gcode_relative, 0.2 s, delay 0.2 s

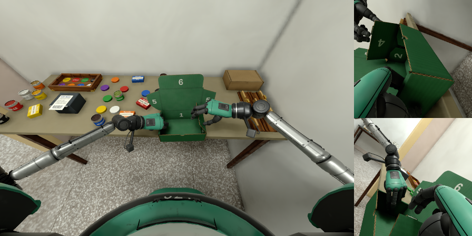R 415 -100 923, 14 52 -84, 23 81 53, 51, tips 15 13 124, 24 79 125, 6 79 125, -10 40 66, -21 39 60. L 450 84 817, 50 -14 -86, 0 99 -17, 3, tips 15 -37 123, 20 -55 123, 8 -56 124, -10 -44 56, -22 -42 51. Base. Head 0 49. Camera 106 0 1346, 60 0 -80, 0 -100 0

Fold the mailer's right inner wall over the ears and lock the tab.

T1 G91 G1 X-0.2 Y2.0 Z-1.1 A-0.3 B0.1 C0.1 S47.4
T1 M100 (thumb) 0.0 1.0 0.1
T2 G91 G1 X0.0 Y0.0 Z0.0 A0.0 B0.0 C0.0 S0.0
